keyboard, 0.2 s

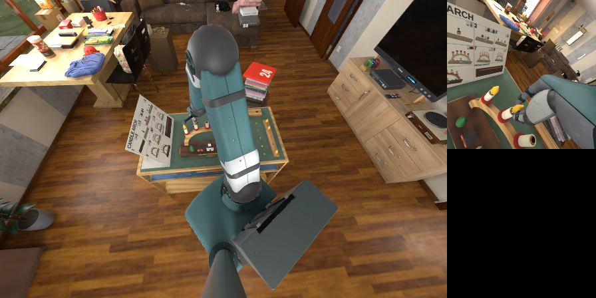R -166 670 566, 0 100 0, -44 0 90, 3, tips 11 34 125, 20 59 126, 6 45 70. Base. Camera 1709, 0 87 50, 100 0 0

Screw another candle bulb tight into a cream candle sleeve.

> x3 thumb 1 1 -1 index -1 0 0
